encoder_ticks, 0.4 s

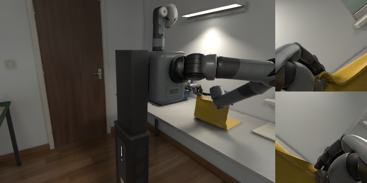R joints 73 65 -108 122 -15 -63 120, 572 -94 202, 51 7 -86, 85 11 51, 0, tips 15 45 120, 25 60 125, 6 62 124, -13 55 121. L joints 33 66 -67 123 -20 -59 98, 569 138 206, 52 -5 -85, -85 4 -53, 0, tips 18 -46 120, 25 -60 125, 6 -61 126, -13 -54 121. Torso joints 730. Base. Camera -462 -699 561, 47 84 -26, 87 -49 0
2876,2787,817,3433,1872,1333,3418,0,15,45,120,25,60,125,6,62,124,-13,55,121,2421,2795,1282,3449,1822,1379,3158,0,18,-46,120,25,-60,125,6,-61,126,-13,-54,121,730,0,0,2048

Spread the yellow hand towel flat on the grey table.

2814,2769,787,3444,1790,1279,3449,0,21,66,110,23,41,117,6,54,121,-13,55,121,2360,2791,1243,3453,1715,1364,3213,0,21,-66,110,24,-42,117,6,-50,121,-13,-54,121,731,0,0,2048
